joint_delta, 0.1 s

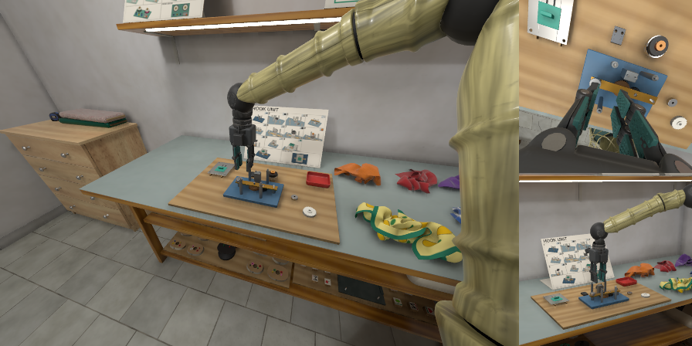R joints 145 15 40 98 -35 -65 69, 715 -23 144, 0 1 -100, -39 -92 -1, 32. Torso joints 397. Base. Head -7 32. Camera 138 -11 466, 84 -10 -54, -12 -99 0

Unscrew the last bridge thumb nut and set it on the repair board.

R496462476491529532614500 T499 B500500500
